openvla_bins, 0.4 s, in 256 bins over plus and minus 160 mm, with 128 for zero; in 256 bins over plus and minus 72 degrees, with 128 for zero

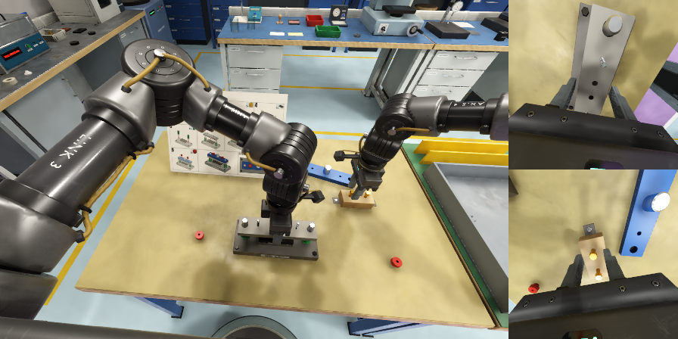R 321 67 688, 0 66 75, 8 -75 65, 37. L 62 158 579, 0 66 75, -8 75 -66, 62. Base. Camera 629, 0 -66 -75

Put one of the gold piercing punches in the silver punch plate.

128 129 129 128 128 128 1 128 128 128 128 128 128 144 128 128 128
